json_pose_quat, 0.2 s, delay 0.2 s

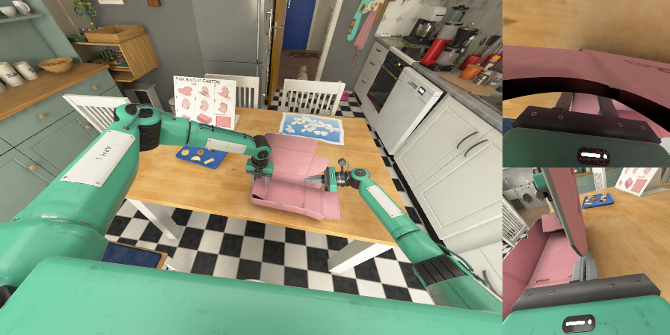R 632 -203 58, 13 94 -32, 99 -14 0, 3. L 591 17 64, 1 -4 -100, -14 -99 4, 46. Base. Head 6 49. Camera 125 6 685, 66 7 -75, 11 -99 0
{"right": {"position": [0.632, -0.203, 0.058], "rotation": [0.381, -0.613, -0.533, -0.441], "gripper": 0.003}, "left": {"position": [0.591, 0.017, 0.064], "rotation": [0.020, 0.997, -0.071, 0.005], "gripper": 0.046}, "base": [0.000, 0.000, 0.000], "head": [0.108, 0.848]}

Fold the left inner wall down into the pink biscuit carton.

{"right": {"position": [0.633, -0.204, 0.056], "rotation": [0.387, -0.613, -0.530, -0.439], "gripper": 0.000}, "left": {"position": [0.590, 0.033, 0.029], "rotation": [-0.004, 0.998, -0.067, 0.000], "gripper": 0.008}, "head": [0.106, 0.847]}
